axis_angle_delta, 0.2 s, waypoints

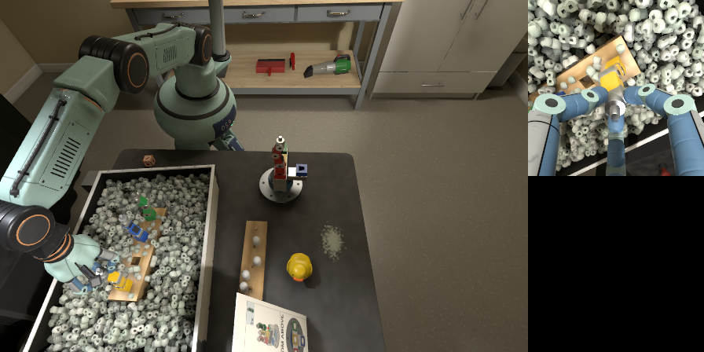R 192 -658 186, 0 -1 -100, -56 -83 0, 20, tips 0 -18 146, 15 9 146, -15 9 146. Base. Camera 640 -603 802, -34 49 -81, 86 51 -5

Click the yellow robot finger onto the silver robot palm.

position: 0.0 0.0 0.1; gripper: 0.4; thumb: 0.0 0.7 -0.2; index: -0.6 -0.4 -0.3; middle: 0.7 -0.5 -0.3
